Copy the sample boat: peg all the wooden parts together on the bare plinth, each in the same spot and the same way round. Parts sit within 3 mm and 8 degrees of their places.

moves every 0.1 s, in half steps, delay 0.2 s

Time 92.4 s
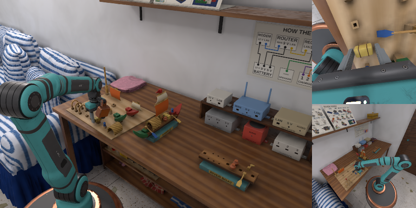C528 R412696569500600500568500573056

R499498499500500500460
R499498499500500500490
R499498499500500500490
R499498499500500500490
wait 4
R500482500
R501464499
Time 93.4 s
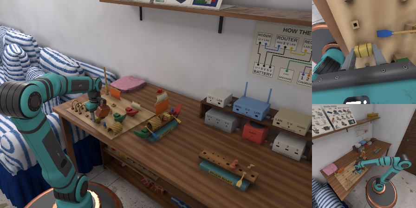C528 R412696569500600500568500573043

R513442491
R529430478
R558428459
R584434443
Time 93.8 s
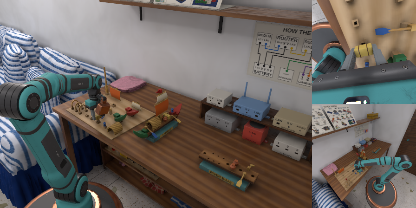C528 R414688568500600500568500573043

R604446430
R616454425
R619462422499498499500
R620464421
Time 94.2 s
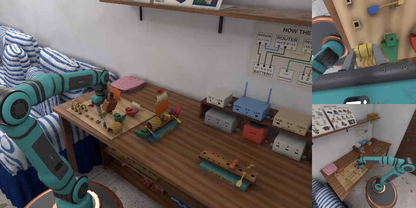C528 R429679558499600501568500573043

R622466420
R622464420
R623464418
R621462419
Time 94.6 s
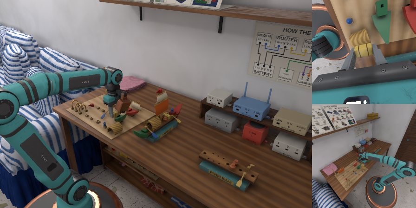C528 R448673546499600501568500574043

R621462419500498497500
R621464419
R623466418
R625468417
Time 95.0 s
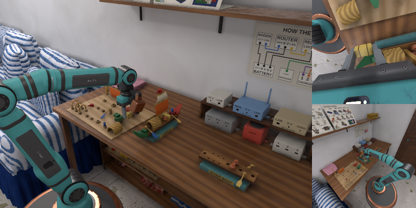C528 R467668534499600501567499574043

R625470418
R625474418
R625478418
R624482416499498499500
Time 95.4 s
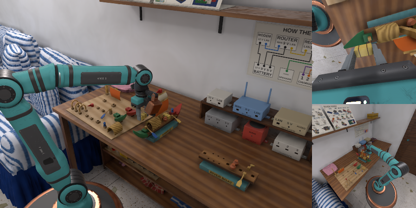C528 R487663521500600502567499574043

R625486418
R627492417
R627498417
R626502416
